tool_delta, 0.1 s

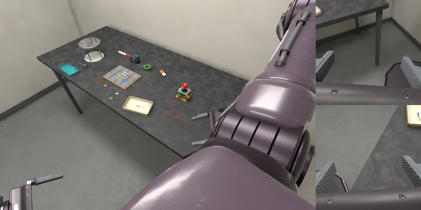R 157 574 351, -80 59 12, 13 -2 99, 110. L -306 571 111, 76 48 44, 44 12 -89, 110. Camera 737, 0 76 65, 100 0 0

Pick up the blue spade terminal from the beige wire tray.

R512524527498498501460 L500500500500500500500
